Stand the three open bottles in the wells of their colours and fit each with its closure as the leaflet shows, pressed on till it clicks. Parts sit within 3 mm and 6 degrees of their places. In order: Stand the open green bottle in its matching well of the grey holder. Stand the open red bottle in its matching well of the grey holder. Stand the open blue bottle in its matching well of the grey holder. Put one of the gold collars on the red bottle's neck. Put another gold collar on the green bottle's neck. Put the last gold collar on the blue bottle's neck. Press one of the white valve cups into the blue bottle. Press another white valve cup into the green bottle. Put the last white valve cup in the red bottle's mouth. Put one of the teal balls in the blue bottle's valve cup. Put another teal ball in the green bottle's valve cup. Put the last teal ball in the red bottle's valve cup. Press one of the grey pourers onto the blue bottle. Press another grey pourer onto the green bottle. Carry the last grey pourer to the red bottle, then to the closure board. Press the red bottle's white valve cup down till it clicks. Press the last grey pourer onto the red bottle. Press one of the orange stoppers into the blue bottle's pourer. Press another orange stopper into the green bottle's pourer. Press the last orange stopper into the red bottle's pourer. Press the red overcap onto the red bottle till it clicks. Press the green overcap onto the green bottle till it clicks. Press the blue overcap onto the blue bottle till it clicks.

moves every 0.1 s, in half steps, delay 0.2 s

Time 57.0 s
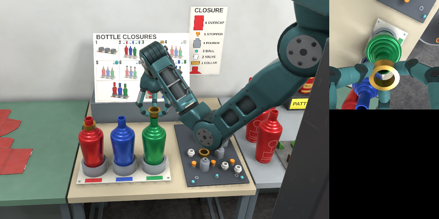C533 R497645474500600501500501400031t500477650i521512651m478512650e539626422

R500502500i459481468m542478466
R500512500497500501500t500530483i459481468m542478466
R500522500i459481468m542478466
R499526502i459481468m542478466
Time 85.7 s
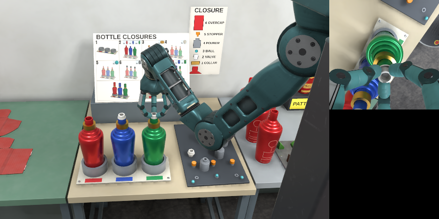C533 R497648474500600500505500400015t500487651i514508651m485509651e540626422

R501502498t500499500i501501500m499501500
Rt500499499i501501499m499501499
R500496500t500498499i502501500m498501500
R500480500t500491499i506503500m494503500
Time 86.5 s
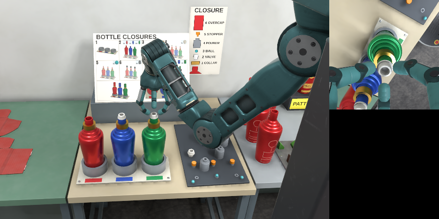C533 R498642475500600500506500400034t500475652i522513652m477513652e539625424

R569510526500498500500
R575536528
R569560528
R558576527
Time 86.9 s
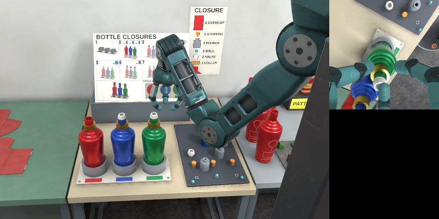C533 R511644480500600500506500400034t500475652i522513652m478513653e547628424

R551584524
R545590522
R543592521
R542592519
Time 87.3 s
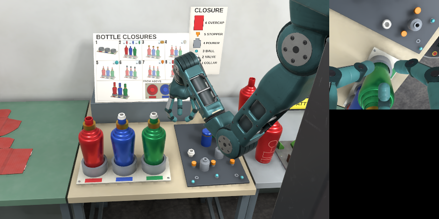C533 R524665486500600499506499400034t500475652i522513652m478513653e557633419

R540592518
R535580516
R527562514
R514536507
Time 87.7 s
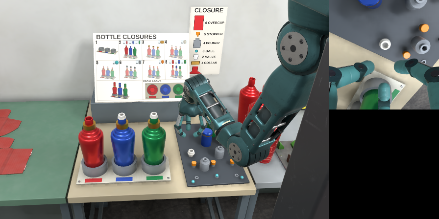C533 R531681489500600499506499400034t500475652i522513652m478513653e563636415

hold
hold
hold
hold
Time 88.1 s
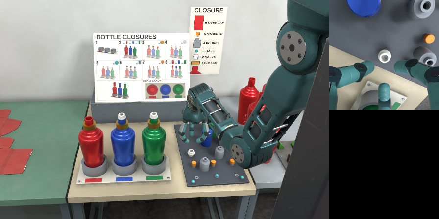C533 R533686490500600500506500400034t500475652i522513652m478513653e564636414

R500524500
R500550500
R503560499
R502554501t500502500i498499500m503498500
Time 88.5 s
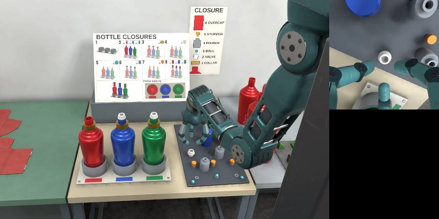C533 R533691490500600500506500400034t500475652i522513652m478513653e564636414

R500544500t500505500i496498500m505497500
R500530500i496497500
R500514500t500505500i496497500m505497500
R500504500t500505500i496497500m505497500
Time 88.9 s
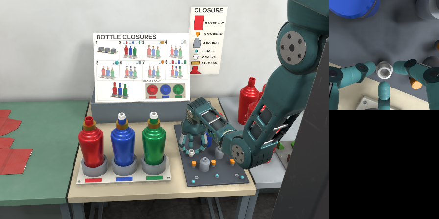C533 R533701490500600500506500400025t500479652i519511653m483510653e564636414

Ri496497500m505497500
Rt500501500i499499499m501499499
Rt500513493i482490489m518489488
Rt500527483i467481474m533481473
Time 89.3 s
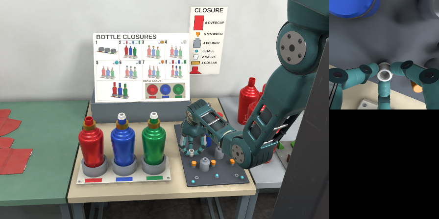C533 R533701490500600500506500400020t500482653i517510653m485509653e564636414

R500500500t500535474i459476460m541476459
Rt500534476i459477462m540477462
R500488500m540477461
R500470500t500532477
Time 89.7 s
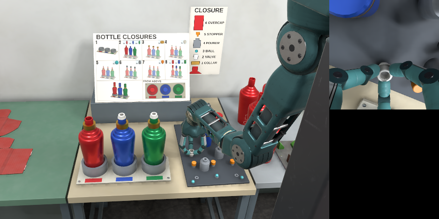C533 R533702490500600500506500400015t500485651i515508651m487508651e564636414

R492448504500502500500
R479428512t500528482i464479470m536479469
R464416519t500525485i468481475m532481474
R451416519t500528482i464479470m536479469
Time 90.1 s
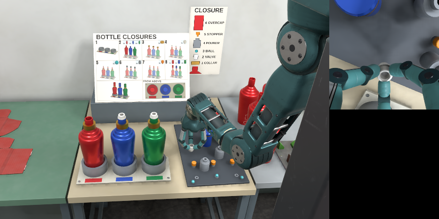C533 R530688492500600501505501400015t500485651i515508651m487508651e563635415

R441420518t500531479i461478465m539478464
R434424513
R428428505
R423436497
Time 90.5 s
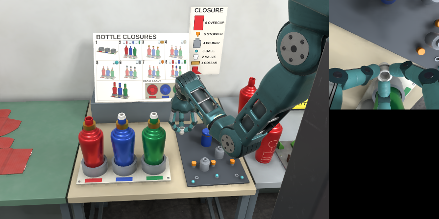C533 R519673495500600500505500400015t500485651i515508651m487508651e555631423

R417442490
R414446485498498499500
R411450482
R412454480500496500500
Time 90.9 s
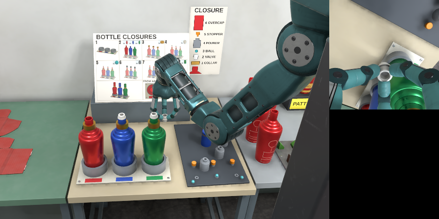C533 R499658492500600500506500400015t500485651i515508651m487508651e543625429

R412456478
R412456474499498502500
R411460471499496502500
R411464469
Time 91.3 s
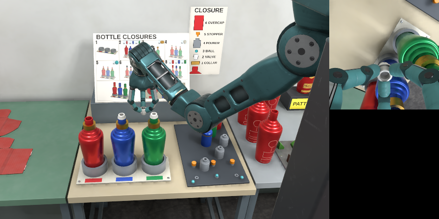C533 R479649487500600500508500400015t500485651i515508651m487508651e530616431

R411466465500498500500
R412472461500498500500
R411480457500496500500
R411488452
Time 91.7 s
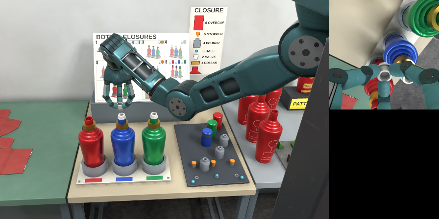C533 R460642479501600500510500401015t500485651i515508651m487508651e517605430

R418496455501498503500t500532478i460477462m540477461
R432502464501498503500
R455506476
R481502489
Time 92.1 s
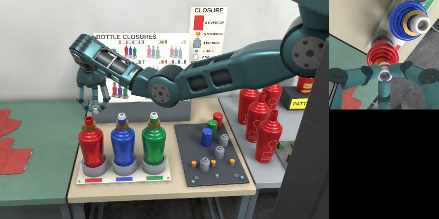C533 R445642470500600500512500401015t500485651i515508651m487508651e506593426

hold
hold
hold
hold
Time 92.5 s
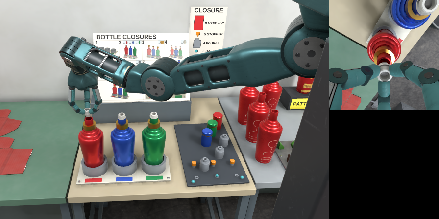C533 R442642469500600500512500401015t500485651i515508651m487508651e504590425

R500516500
R500530500
R500532500
R500526500
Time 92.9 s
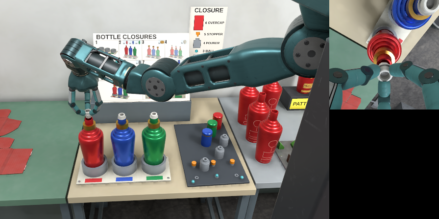C533 R442645469500600500512500401015t500485651i515508651m487508651e505591425

R500524500
R502526501
R502528501
R500526500
